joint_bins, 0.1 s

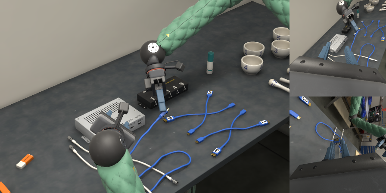R joints -59 137 52 106 -9 56 6, 692 -78 948, -35 77 -54, -8 55 83, 19. L joints 51 36 -20 109 -79 74 -60, 773 148 1058, 19 -93 -33, -84 2 -54, 46. Torso joints 478. Camera 426 1157 1875, 21 -80 -57, -97 -25 -1

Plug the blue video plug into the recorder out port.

128 129 128 127 136 128 136 1 127 127 129 128 132 128 129 106 128
